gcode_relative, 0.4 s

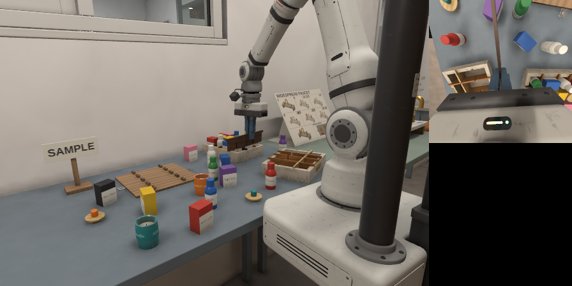R 468 -9 141, -1 4 -100, 95 32 0, 4. Base. Camera -289 583 368, 83 -49 -25, -51 -86 -3

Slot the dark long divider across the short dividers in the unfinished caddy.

G91 G1 X-18.8 Y-92.6 Z0.0 A0.5 B0.2 C4.0 S0.0
